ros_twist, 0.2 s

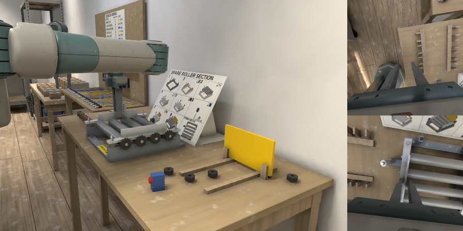R 569 111 93, 0 -1 -100, -18 -98 1, 19. L 464 434 194, 0 0 -100, 98 -18 0, 43. Base. Camera -27 -907 375, 65 72 -24, 74 -67 1

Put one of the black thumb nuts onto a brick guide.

right_twist: {linear: {x: 0.000, y: -0.010, z: 0.134}, angular: {x: 0.00, y: 0.00, z: -0.03}}
right_gripper: {position: 0.019}
left_twist: {linear: {x: 0.000, y: 0.000, z: 0.000}, angular: {x: 0.00, y: 0.00, z: 0.00}}
left_gripper: {position: 0.043}
cmd_vel: {linear: {x: 0.000, y: 0.000}, angular: {z: 0.00}}
